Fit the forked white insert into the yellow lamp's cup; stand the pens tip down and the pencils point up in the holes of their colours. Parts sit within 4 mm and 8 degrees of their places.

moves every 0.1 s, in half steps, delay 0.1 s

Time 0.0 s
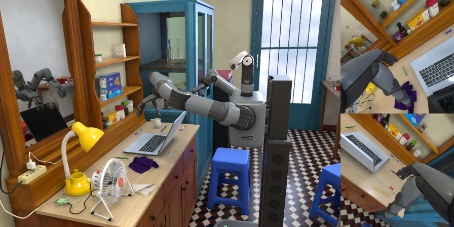C516 R545622747500600501402500522096t517487622i529606624m506607625r482607621e640628728 L465616653499600500597501477096t517513622i529394623m506393625r482393621e508574559

hold
Rm500498500
Rm500481499r501490501
Rm500456486r504458495
Ri500499500m500445464r505437468
Rm500459458r503449449
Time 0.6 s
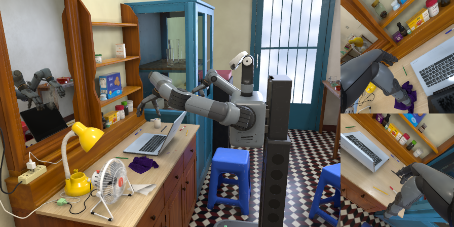C516 R545622747500600501402500522080t517487622i529605624m506562609r486562613e640628728 L465616653499600500597501477096t517513622i529394623m506393625r482393621e508574559

Rm500482469r501478455
Rr500497477
Rm500499494r500500492
Ri500499501m500500496
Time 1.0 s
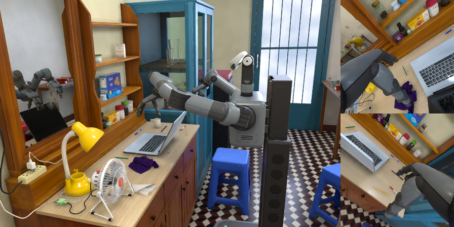C516 R545622747500600501402500522071t517487622i529605624m506544578r487540568e640628728 L465616653499600500597501477096t517513622i529394623m506393625r482393621e508574559

R500520506500514494500t500506502i499490502
R501554519500536485500t500511502
R500576526500548480500t500511501i499493500
R499580529500552480500t500505500i500497499
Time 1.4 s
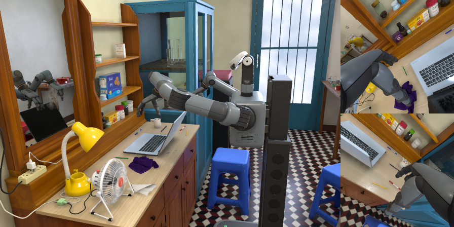C516 R546632750509600499410509543056t517497624i528595625m506544575r487540567e642626728 L465616653499600500597501477096t517513622i529394623m506393625r482393621e508574559

R501580528502552480500t500501500i500500499
R501580528502550480500t500507501i499492501m500500499r500500499
R500558522500538485500t500502500i500499500
R502524510501518493500
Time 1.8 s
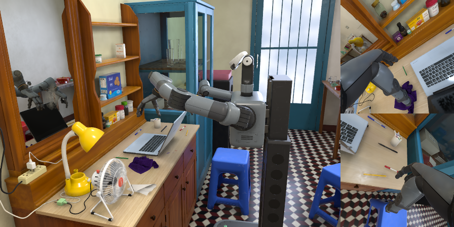C516 R546647756522597494431519570049t517501624i528591625m506544575r487540567e641621730 L465616653499600500597501477096t517513622i529394623m506393625r482393621e508574559

Ri500503500
Rr500500501
hold
hold
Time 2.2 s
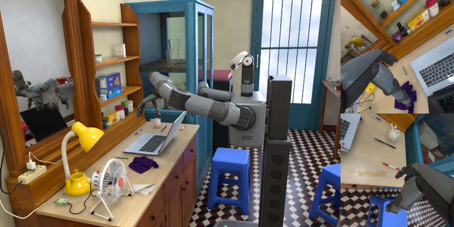C516 R546649756523597494435520573052t517500624i528593625m506544574r487540567e640620731 L465616653499600500597501477096t517513622i529394623m506393625r482393621e508574559

Re504492500 L500498500
R500492500e503486501 L500492500e500492500
R500480500e500480500 L502480499e500482500
R500468500e500470500 L502470499e500470500
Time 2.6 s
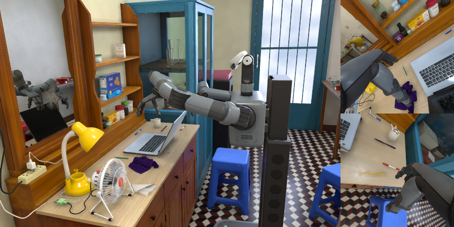C516 R546647756523597494434520573052t517500624i528593625m506544574r487540567e640618731 L465615653499600500597501477096t517513622i529394623m506393625r482393621e508573559

R500460500e500462500 L500460500e500462500
R499450498e498458501 L499450498e500456500
R499446498e498456501 L500448500e502452499
R500454500e500456500 L500454500e500454500
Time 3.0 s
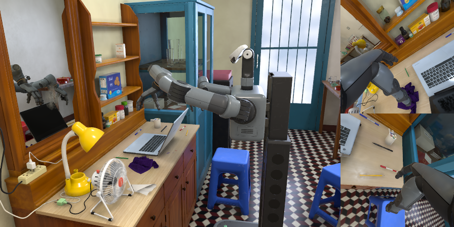C516 R546638756523597494434520573052t517500624i528593625m506544574r487540567e640611731 L465605653499600500597501477096t517513622i529394623m506393625r482393621e508565559

R500456500e502456499 L500456500e500456500
R500458500e502456499 L500458500e500456500
R500454500e502456499 L500456500e500456500
R502456499e502456499 L500456500e500456500
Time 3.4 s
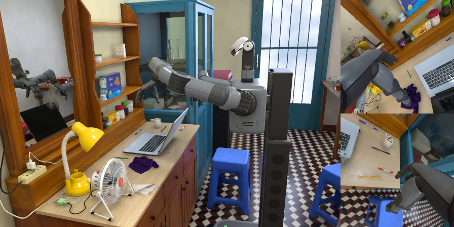C516 R546628756523597494434520573052t517500624i528593625m506544574r487540567e640601732 L465595653499600500597501477096t517513622i529394623m506393625r482393621e508555559

R500456500e502456499 L500454500e500456500
R500456500e500456500 L502454499e500456500
R500456500e500456500 L502456499e500456500
R500456500e502456499 L499458498e500456500
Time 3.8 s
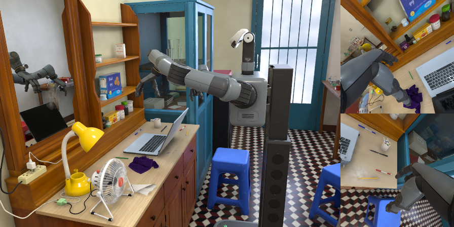C516 R546618756523597494434520573052t517500624i528593625m506544574r487540567e640591732 L465585653499600500597501477096t517513622i529394623m506393625r482393621e508545559

R500458500e502456499 L499458498e500456500
R500460500e502458499 L500460500e500458500
R500468500e504460498 L500468500e500462500
R500480500e504470498 L500480500e497474499
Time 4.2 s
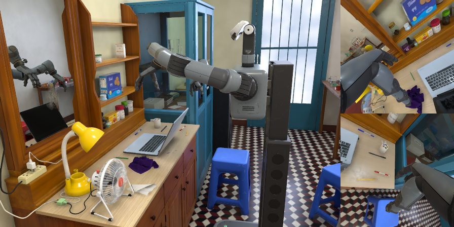C516 R546608756523597494434520573052t517500624i528593625m506544574r487540567e640579731 L465576653499600500597501477096t517513622i529394623m506393625r482393621e508533559

Le499488498
R499498498
hold
hold
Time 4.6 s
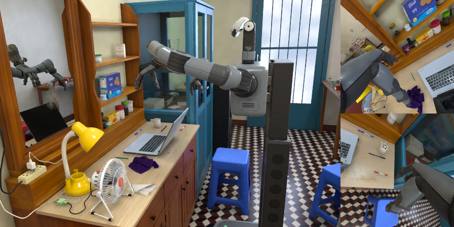C516 R546607756523597494434520573052t517500624i528593625m506544574r487540567e640578731 L465575653499600500597501477096t517513622i529394623m506393625r482393621e508532559

hold
B500500501
B500500508
B500500520
B500500536
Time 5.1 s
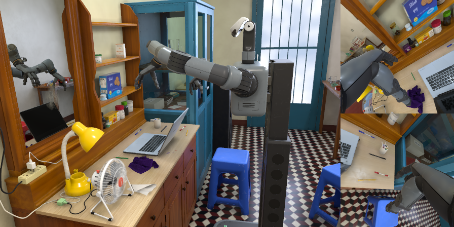C516 R543607755523597494433520571052t517500624i528593625m506544574r487540567e637578732 L464575650499600500598501479096t517513622i529394623m506393625r482393621e509532557

R497498497 L498500494 B500500550
B500500561
R496498495 L498500494 B500500567
R499498496500498500500 B500500571
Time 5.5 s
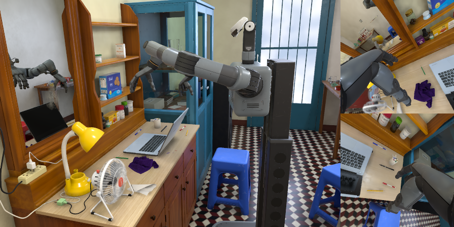C516 R522607743523597498423520561052t517500624i528593625m506544574r487540567e622577734 L459575627499600500600501494096t517513622i529394623m506393625r482393621e516532545

L502498500 B500500573
B500500571
B500500566
B500500558
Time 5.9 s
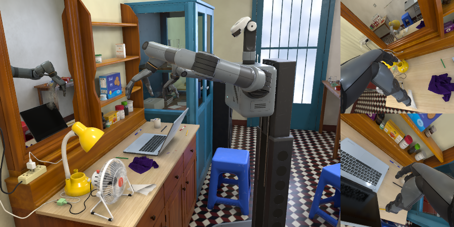C516 R495607720523597503411520542052t517500624i528593625m506544574r487540567e595577734 L459575594499600500599501516096t517513622i529394623m506393625r482393621e533532526

B500500547
R502500504 B500500534
L502498504 B500500520
hold
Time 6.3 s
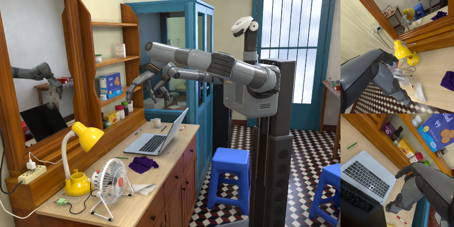C516 R481607704523597506407520529052t517500624i528593625m506544574r487540567e575577730 L463575573499600500596501529096t517513622i529394623m506393625r482393621e548532514

R503500504500502500500 L499500506
hold
R500500500
hold
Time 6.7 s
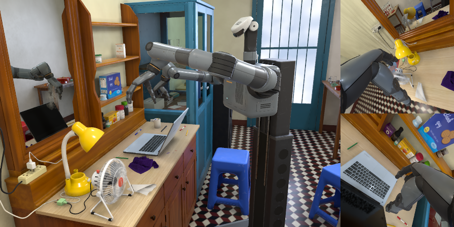C516 R482607705523597506407520530052t517500624i528593625m506544574r487540567e575578730 L463575574499600500596501529096t517513622i529394623m506393625r482393621e547532515

hold
hold
hold
R463502519507518509500
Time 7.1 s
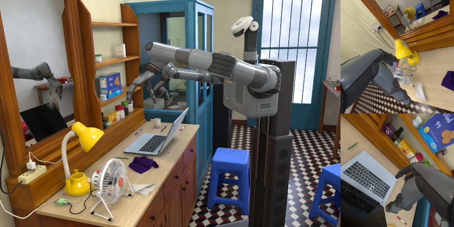C516 R482607704523597506407520530052t517500624i528593625m506544574r487540567e575578730 L463575574499600500596501529096t517513622i529394623m506393625r482393621e547532515

R425504537514536518500
R410506543516542520500
R408508543518540520500
R412508541518540520500e429438489
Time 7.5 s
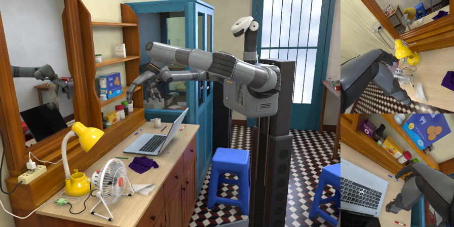C516 R466608712514598511416506554052t517500624i528593625m506544574r487540567e566572730 L463575574499600500596501529096t517513622i529394623m506393625r482393621e547532515

R420506542515538522500e432442483
R437510552512534520500
R456520561508528515500
R485536571503522510500
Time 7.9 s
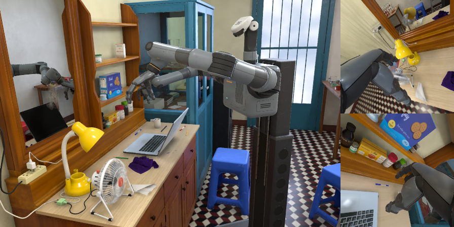C516 R450610723505598518434489574052t517500624i528593625m506544574r487540567e552562727 L463575574499600500596501529096t517513622i529394623m506393625r482393621e547532515

R509546582497516506500e519506507
R525550588496510503500 L502498502
R529548586496508503500
R528550582494508503500
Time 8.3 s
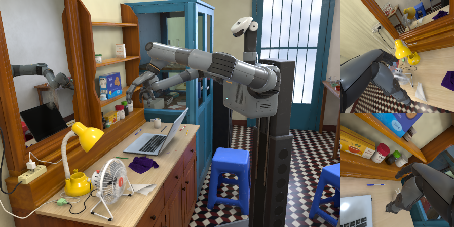C516 R453621743503599515444489582052t517500624i528593625m506544574r487540567e556565728 L463575574499600500596501529096t517513622i529394623m506393625r482393621e547532515

R526550582494510503500
R527550584494510501500
R527552584496508501500e514518502
R527550584496508503500e508516501
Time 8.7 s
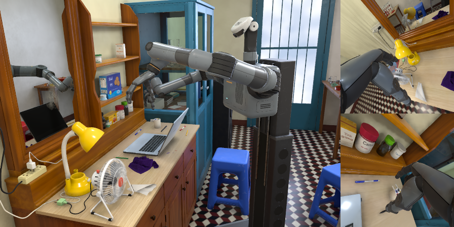C516 R458631759503599510449492586052t517500624i528593625m506544574r487540567e560569729 L463575574499600500596501529096t517513622i529394623m506393625r482393621e547532515

R529550584494508503500e504526499
R528550582494510501500e499532494
R526552582496510501500
R526552582496508501500
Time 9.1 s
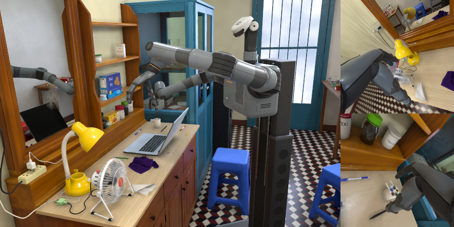C516 R464642778502600506455496589052t517500624i528593625m506544574r487540567e561574728 L463575574499600500596501529096t517513622i529394623m506393625r482393621e547532515

R528550582494508501500
R526548582496508501500
R524548578496508501500
R514532550498506502500 L500500498
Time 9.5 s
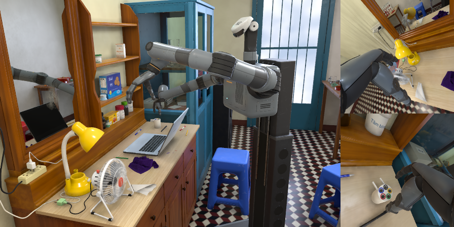C516 R470654796501600501460500592052t517500624i528593625m506544574r487540567e554583724 L463575574499600500596501529096t517513622i529394623m506393625r482393621e547532515

hold
R500498502
hold
R500498498
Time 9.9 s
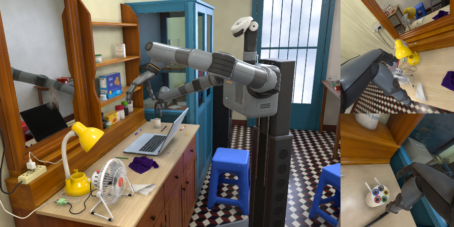C516 R471656800500600500462500593052t517500624i528593625m506544574r487540567e547587720 L463575574499600500596501529096t517513622i529394623m506393625r482393621e547532515

R492510483e507496505
R484524466500502500500
R486530468
R490530481
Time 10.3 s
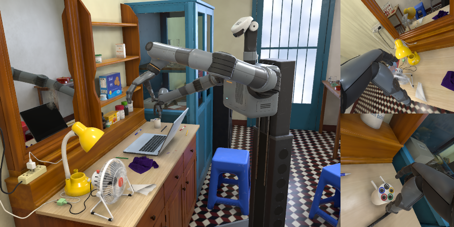C516 R469660796500600500463500593052t517500624i528593625m506544574r487540567e549587720 L463575574499600500596501529096t517513622i529394623m506393625r482393621e547532515

R495530491
R501532496
R500522500
hold
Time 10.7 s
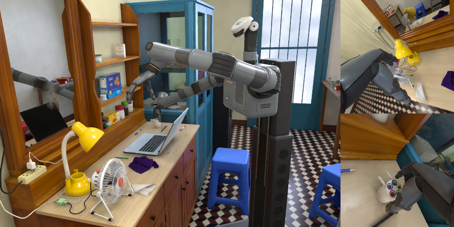C516 R468667794500600500463500593052t517500624i528593625m506544574r487540567e545592716 L463575574499600500596501529096t517513622i529394623m506393625r482393621e547532515

hold
hold
hold
hold
hold
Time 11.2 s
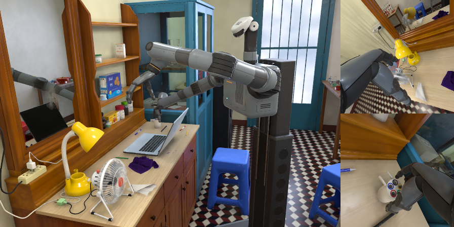C516 R468667794500600500463500593052t517500624i528593625m506544574r487540567e544592716 L463575574499600500596501529096t517513622i529394623m506393625r482393621e547532515

R502500500
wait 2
R500498500
hold
Rt500504500i500497500
R500500500t500505500i500496500
hold
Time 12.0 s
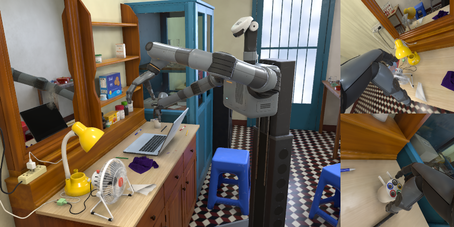C516 R468667794500600500463500593051t517501624i528592625m506544574r487540567e545592716 L463575574499600500596501529096t517513622i529394623m506393625r482393621e547532515

Rt500504500i500496500
Rt500504500i500496500
Rt500504500i500496500
Rt500503500i500496500
Rt500503500i500496500
Rt500503500i500496500
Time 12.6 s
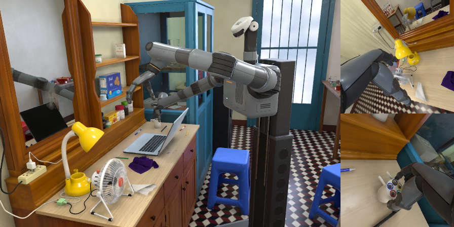C516 R468667794500600500463500593038t517509624i527583625m506544574r487540567e544592716 L463575574499600500596501529096t517513622i529394623m506393625r482393621e547532515

Ri500496500
Rt500503500i500495500
Rt500503500i500495500
Rt500499500i500499500
Rt500505500i499494499m500500499r500500498
Rt500512499i499488498m500500497r500500497
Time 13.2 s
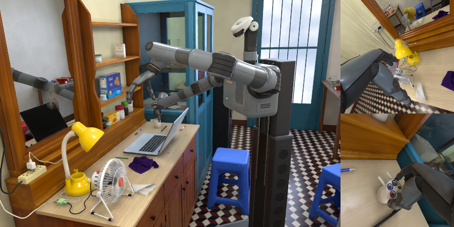C516 R468667794500600500463500593034t517511624i526579625m506544574r487540567e544592716 L463575574499600500596501529096t517513622i529394623m506393625r482393621e547532515

Rt501516498i499485497r500500497
Rm500500497r500500497
Rt503517498i499484497m500500497r500500497
Rm500500497r500500497
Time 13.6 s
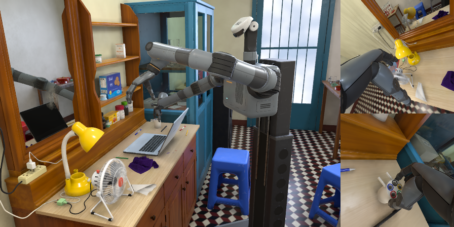C516 R468667795500600500463500593032t516513623i526578625m506544571r487540563e544592716 L463575574499600500596501529096t517513622i529394623m506393625r482393621e547532515

Rm500500497r500500497
Rm500500497r500500497
R500494500
R500484500m500500497r500501498
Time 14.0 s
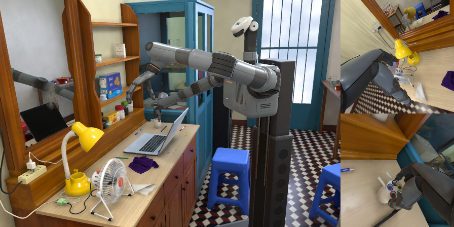C516 R468667794500600500463500593032t516513623i526577625m506544567r487540559e544592716 L463575574499600500596501529096t517513622i529394623m506393625r482393621e547532515

R502470500
R504452502
R502448500m500501498r500501499
R500468500
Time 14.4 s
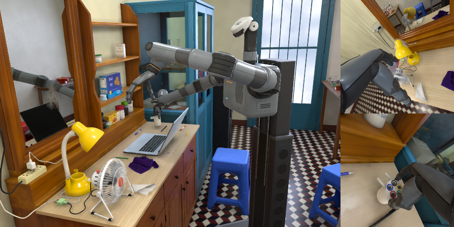C516 R468658795500600500463500593032t516513623i526577625m506544564r487541558e550586721 L463575574499600500596501529096t517513622i529394623m506393625r482393621e547532515

hold
hold
hold
Re500492502
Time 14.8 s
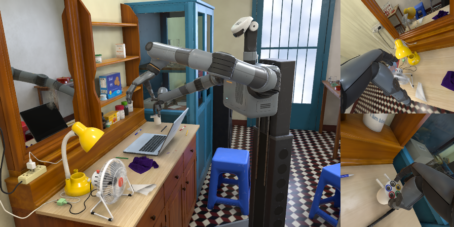C516 R468657795500600500463500593032t516513623i526577625m506545563r487542557e550586722 L463575574499600500596501529096t517513622i529394623m506393625r482393621e547532515

Re497478506
R500496498t504517498r500501499e495468509
Re493468507
Re491470505
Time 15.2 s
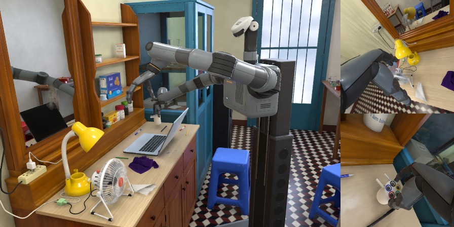C516 R468657794500600500463500593032t517513623i526577625m506545563r486542557e550582723 L463575574499600500596501529096t517513622i529394623m506393625r482393621e547532515

Re490470503
Re486472502
R500498500e484476500
Re484476498
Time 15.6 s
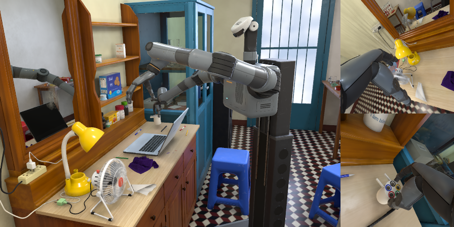C516 R468657794500600500463500593032t517513624i526577625m506545563r486543556e547574723 L463575574499600500596501529096t517513622i529394623m506393625r482393621e547532515

Re484476496
Re482478496
R500498500e485480494
Re485484494
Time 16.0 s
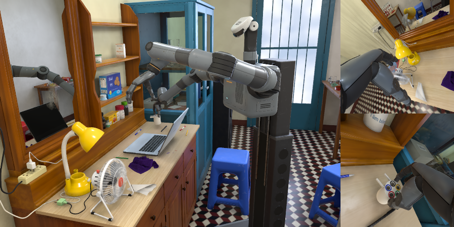C516 R468657795500600500463500593032t517513624i526577625m506545563r486543556e544570722 L463575574499600500596501529096t517513622i529394623m506393625r482393621e547532515

Re487486494
R498498498e487488494
Re483486492
Re481484489
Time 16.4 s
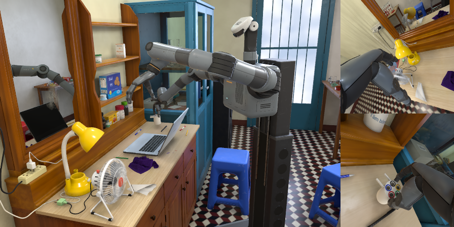C516 R468657794500600500464500593032t517513624i526577625m506545563r486543556e541567721 L463575574499600500596501529096t517513622i529394623m506393625r482393621e547532515

R500498500500498500500e481486489
R500498500e483486488
Re487490490
hold
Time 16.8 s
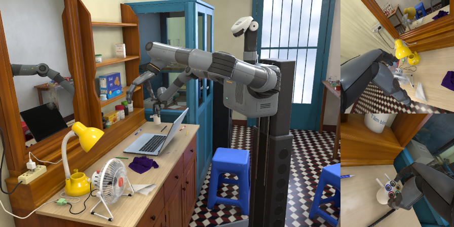C516 R468657794500600500463500593032t517513624i526577625m506545563r486543556e537564719 L463575574499600500596501529096t517513622i529394623m506393625r482393621e547532515

R500498500
hold
hold
R487504460504500501500
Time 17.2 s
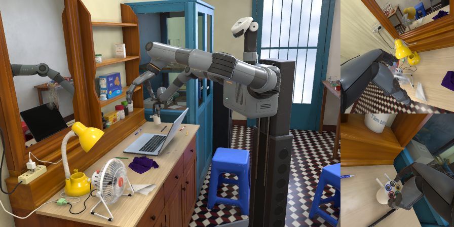C516 R468657794500600500463500593032t517513624i526577625m506545563r486543556e536564719 L463575574499600500596501529096t517513622i529394623m506393625r482393621e547532515

R472508422506500499500
R459512412502502500500
R452518419500506500500
R453522429498506500500
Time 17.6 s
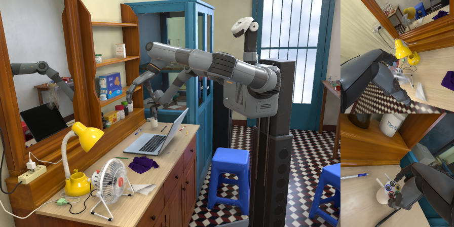C516 R462659780500600502464498593032t517513624i526577625m506545563r486543556e536560718 L463575574499600500596501529096t517513622i529394623m506393625r482393621e547532515

R455522440496506501500
R471522460t501517498
R485520476498502500500
R495518489
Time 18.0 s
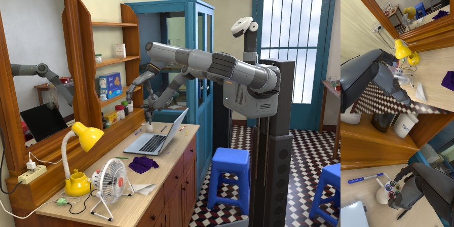C516 R453665768500600500468500595032t516513623i526577625m506545563r486543556e530565714 L463575574499600500596501529096t517513622i529394623m506393625r482393621e547532515

R500518498e489510489
R502512500
R500510500500500500500
hold
